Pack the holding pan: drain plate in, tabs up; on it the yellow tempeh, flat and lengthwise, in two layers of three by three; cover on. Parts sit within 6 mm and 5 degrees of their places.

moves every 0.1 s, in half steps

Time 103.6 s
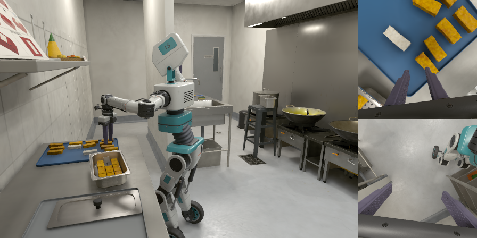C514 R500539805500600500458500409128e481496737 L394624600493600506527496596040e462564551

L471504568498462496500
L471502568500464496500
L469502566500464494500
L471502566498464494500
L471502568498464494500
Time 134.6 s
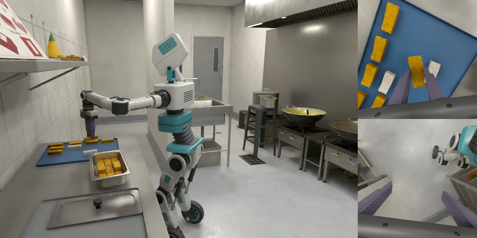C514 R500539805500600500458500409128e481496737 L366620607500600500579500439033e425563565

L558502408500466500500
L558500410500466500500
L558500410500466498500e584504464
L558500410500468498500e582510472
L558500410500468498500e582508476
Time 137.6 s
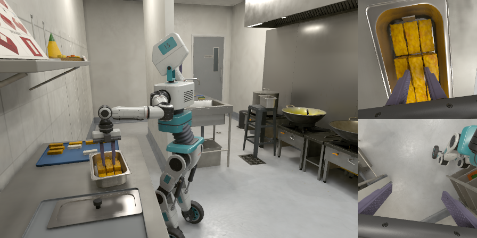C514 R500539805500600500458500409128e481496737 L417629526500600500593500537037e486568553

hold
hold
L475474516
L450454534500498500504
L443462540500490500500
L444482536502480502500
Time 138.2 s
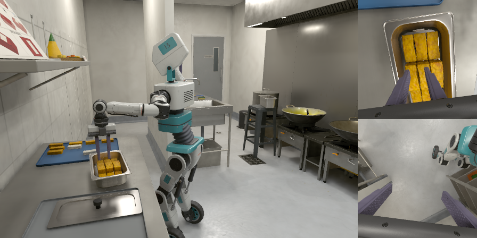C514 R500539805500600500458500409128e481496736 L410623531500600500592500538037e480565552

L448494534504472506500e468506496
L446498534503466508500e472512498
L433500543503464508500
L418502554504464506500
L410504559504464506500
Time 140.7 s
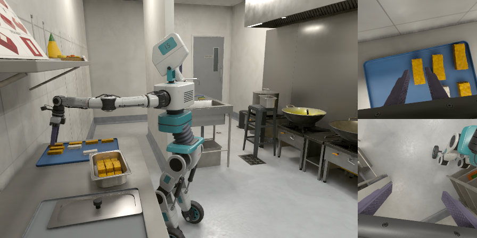C514 R500539805500600500458500409128e481496736 L312625595476597495477500597041e402562589

L500500500
L500504500
L498524500
L498546500
L498552500
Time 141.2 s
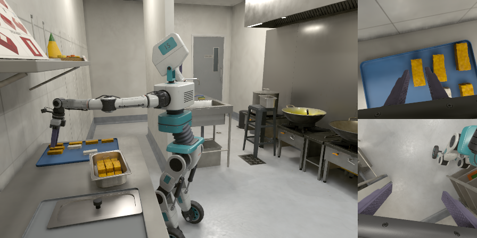C514 R500539805500600500458500409128e481496737 L312628595476597495477500597041e402564590

L500546500
L500530502
L498516502
hold
hold
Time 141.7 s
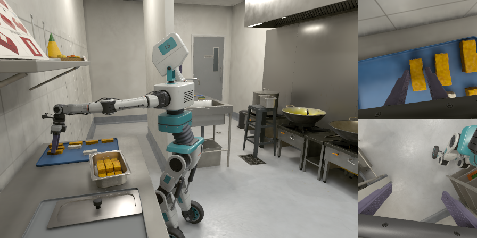C514 R500539805500600500458500409128e481496737 L311637595476597495477500597041e402567590

L500500500500500500497
hold
hold
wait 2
L500500500500500500497
hold
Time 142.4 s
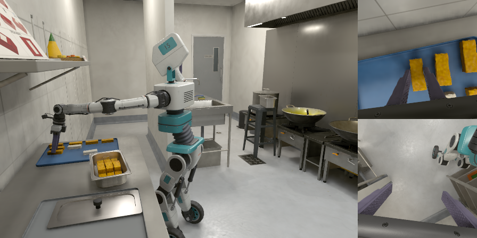C514 R500539805500600500458500409128e481496737 L311637595476597495477500597035e402567591

L500500500500500500497
hold
hold
L500500500500500500497
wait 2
L500460500
L506422496
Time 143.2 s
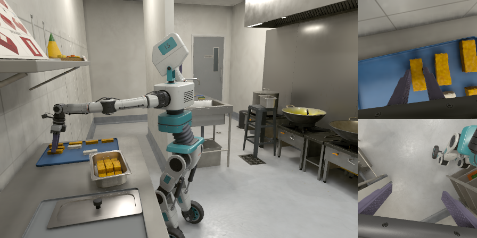C514 R500539805500600500458500409128e481496737 L311634595476597495477500597033e402566590

L525416480500502500500
L541436461500506500500
L551464454500518500500
L555486452500530500500
L564496445500534498500
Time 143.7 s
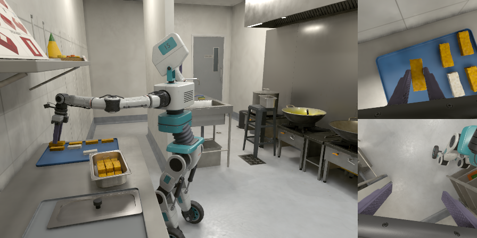C514 R500539805500600500458500409128e481496737 L322620586475597497490500599033e413561576

L574500437500532498500
L579500432500532500500
L581500430502532500500
L579500430500532498500
L577500432500530498500
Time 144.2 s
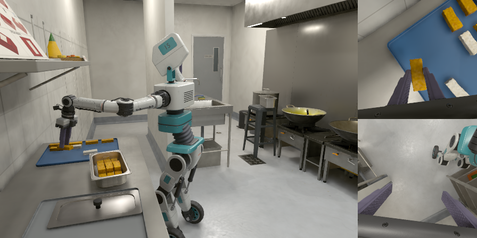C514 R500539805500600500458500409128e481496737 L341620569475597504517500598033e434563560

L579500432500530498500
L581502430500532498500e568510475
Re502504502 L579500430500532498500e563514481
L579500432500532500500e559512486
L579500432500532500500e555504488
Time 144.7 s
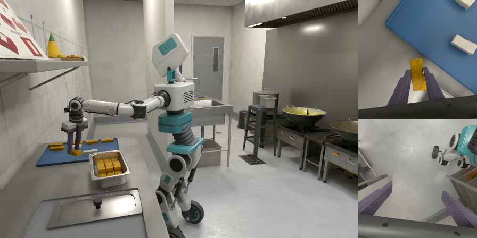C514 R500539805500600500458500409128e482496737 L362620550478597511546501589033e453566553

L581500430500532498500e548506493
L581500430500530498500e542508495
L579500432500530500500
L579500430500532500500
L579500430498532498500
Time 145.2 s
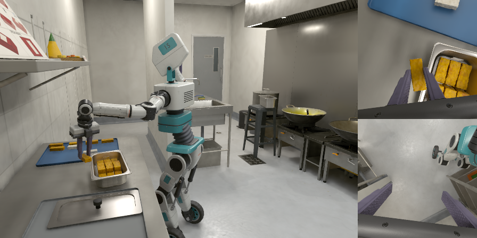C514 R500539805500600500458500409128e481496737 L385620531482597517570500572033e464566551

L579500430498532498500e512496499
L581500430500532498500e506496502
L581502430500532500500e498494500
L579502432498532500500
L566500443498526498500
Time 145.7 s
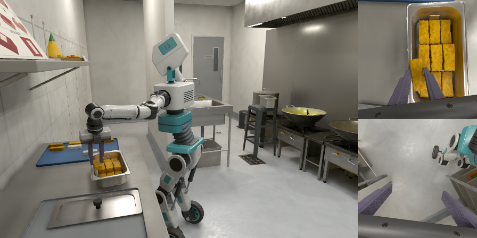C514 R500539805500600500458500409128e481496736 L409620510488597522589501545033e465565551

L547500459498520498500
L524500476498512498500
L507500491
hold
hold
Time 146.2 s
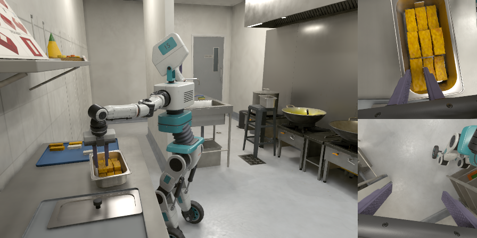C514 R500539805500600500458500409128e481496736 L415620504491597522593500537033e462563551

L500520500
L498542500
L498544498
L500534498
L500522500
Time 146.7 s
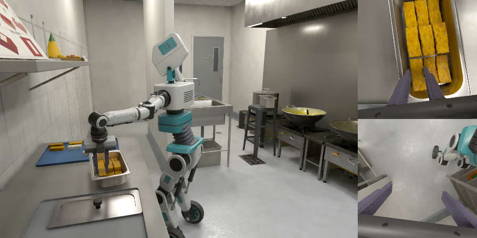C514 R500539805500600500458500409128e481496737 L415628504491597522593500537033e462566551

L500512500500500500504
hold
hold
hold
hold
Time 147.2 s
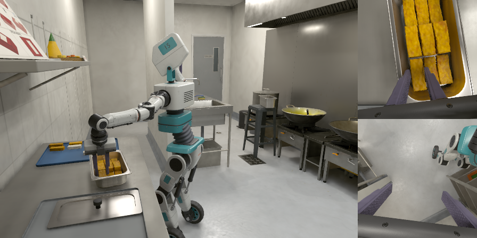C514 R500539805500600500458500409128e481496737 L415630504491597522593500537036e462566551

hold
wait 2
L500460502
L499428510500502502504
Re500500498 L491446537498512502500e536494497
L482484563496520500500e556506498
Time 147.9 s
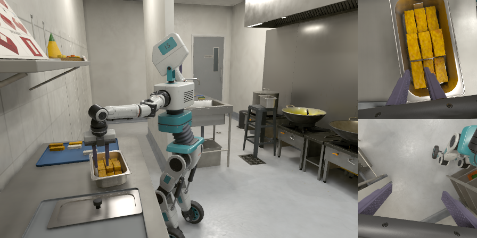C514 R500539805500600500458500409128e481496736 L415621505491597522594501535037e466564551

L478502582496524500500e560502500
L477504596496528502500
L474504606496532502500
L474504610498532502500
L472506610498532502500e516510503
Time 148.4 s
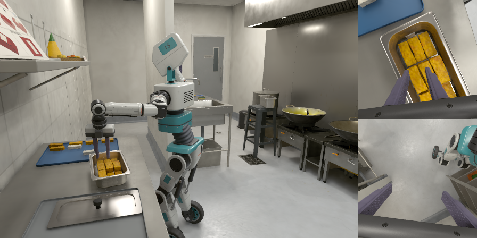C514 R500539805500600500458500409128e481496736 L408621533496598518600503507041e479564552

L472506608498532502500e500510500
L472504608498532502500e490504499
L472504608496532502500e486504499
L472504608496532502500e478504498
L472504608496532502500
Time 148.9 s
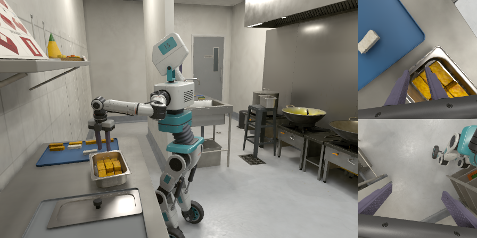C514 R500539805500600500458500409128e481496736 L401622559498599515598505480041e476566551

L472506606498532502500
L472504606498532502500
L474504606496532502500
L472504606496532502500e428498505
L472504606496532502500e417502512
